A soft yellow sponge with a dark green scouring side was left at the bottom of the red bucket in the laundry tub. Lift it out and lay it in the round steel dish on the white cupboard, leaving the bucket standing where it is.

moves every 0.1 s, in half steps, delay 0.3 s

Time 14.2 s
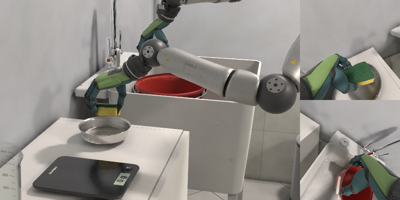C519 R502605667520598495410520539084t515497624i521597625m504597626r488597622l472598606e573554723 L466618577481597512598520493046t516489624i521428625m504428625r488433622l472433609e572590527

L496530503498498498500
L496538501496498499500e499504506
L496542501
L498540498
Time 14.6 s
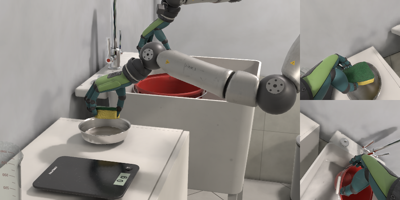C519 R502605667520598495410520539084t515497624i521597625m504597626r488597622l472598606e573554723 L466621577481598511598520494046t516489624i521428625m504428625r488433622l472433609e572591528

L500536500
L500526500
L500518500
L500510500
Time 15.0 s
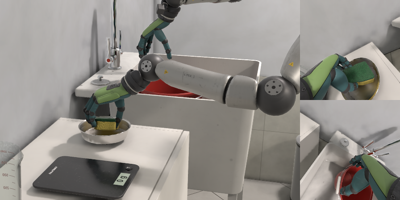C519 R502605667520598495410520539084t515497624i521597625m504597626r488597622l472598606e573554723 L465630577482598509598519494046t516489624i521428625m504428625r488433622l472433609e573593530

hold
hold
L500498500
Lt499497500i500498500m500497500r500497500l500495501
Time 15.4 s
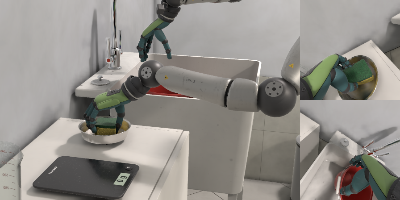C519 R502605667520598495410520539084t515497624i521597625m504597626r488597622l472598606e573554723 L465634577482598509598519494046t516489624i521428625m504428625r488433622l472433609e573594531

Lt499502500i500489500m500489500r500488501l500486501
L498498500t499506500i500484500m500485500r500481500l499479500
Lt499505500i500486500m501487500l501484499
L500498500t500504500r500487498
L500494500t500502500i500498500m500498500r500494499l501496499
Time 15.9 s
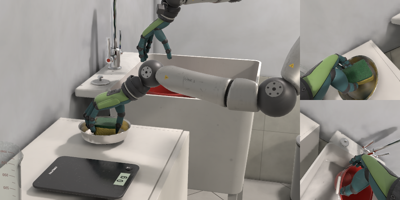C519 R502605667520598495410520539084t515497624i521597625m504597626r488597622l472598606e573554723 L465633577482598509598519494053t516491624i521424625m504422626r488427623l472426610e573594531

L500484500r500498500
L502464500r500501500
L506448499t500499500
L514434500
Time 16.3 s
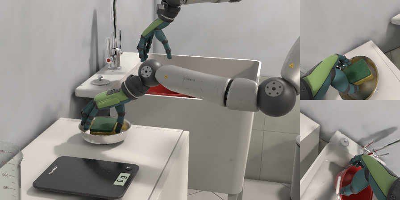C519 R502605667520598495410520539084t515497624i521597625m504597626r488597622l472598606e573554723 L465633577482598509598519494071t515496624i521410626m504410626r488409621l473410609e573594531

L522424499
L528424498
L528432498
L520452501
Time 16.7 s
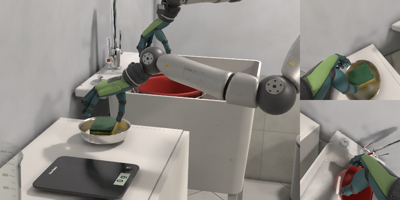C519 R502605667520598495410520539084t515497624i521597625m504597626r488597622l472598606e573554723 L467622577481598509598519494070t515496624i521410626m504410626r488410621l473410609e572591528

L510472500
L504486499
hold
hold
